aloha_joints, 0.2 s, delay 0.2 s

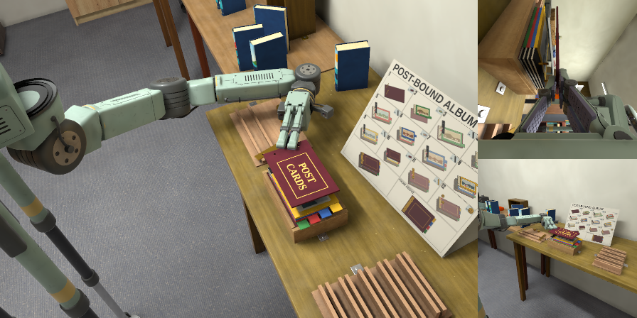R joints -31 67 81 60 26 110 5, 674 -164 98, -75 -66 0, 0 0 100, 4. Torso joints 592. Camera 281 -781 817, 28 65 -71, 84 -53 -15
[-0.539, 1.164, 1.419, 1.055, 0.452, 1.924, 0.080, 0.03, 0.592]

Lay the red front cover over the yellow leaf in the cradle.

[-0.551, 1.172, 1.428, 1.073, 0.464, 1.906, 0.065, 0.00, 0.592]
